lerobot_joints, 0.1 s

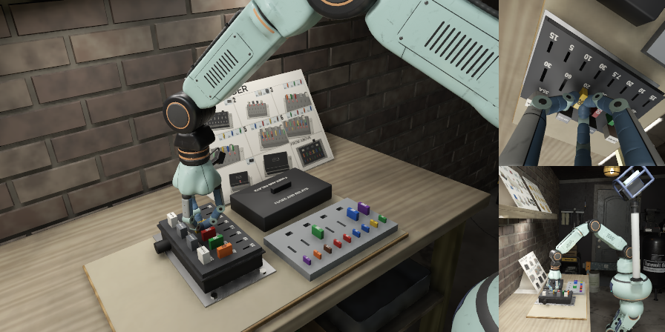R joints -32 46 81 -4 46 -149, 496 325 84, 3 3 -100, -100 -7 -3, 4, tips 0 -12 145, 4 7 143, -6 7 143. Torso joints 306. Base. Camera -175 546 555, 80 -41 -44, -48 -87 -6
{"j1.pos": -32.4, "j2.pos": 46.2, "j3.pos": 81.5, "j4.pos": -3.6, "j5.pos": 45.6, "j6.pos": -149.4, "grip.pos": 2, "thumb_x.pos": 0.0, "thumb_y.pos": -11.6, "thumb_z.pos": 144.7, "index_x.pos": 4.3, "index_y.pos": 7.3, "index_z.pos": 142.7, "middle_x.pos": -5.7, "middle_y.pos": 7.1, "middle_z.pos": 142.7, "t1.pos": 305.6, "forward.pos": 0.0, "left.pos": 0.0, "turn_left.pos": 0.0}

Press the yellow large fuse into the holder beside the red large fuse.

{"j1.pos": -32.4, "j2.pos": 46.2, "j3.pos": 81.5, "j4.pos": -3.6, "j5.pos": 45.6, "j6.pos": -149.4, "grip.pos": 0, "thumb_x.pos": 0.0, "thumb_y.pos": -11.2, "thumb_z.pos": 143.7, "index_x.pos": 3.8, "index_y.pos": 6.9, "index_z.pos": 141.7, "middle_x.pos": -5.2, "middle_y.pos": 6.6, "middle_z.pos": 141.7, "t1.pos": 305.6, "forward.pos": 0.0, "left.pos": -0.1, "turn_left.pos": 0.0}
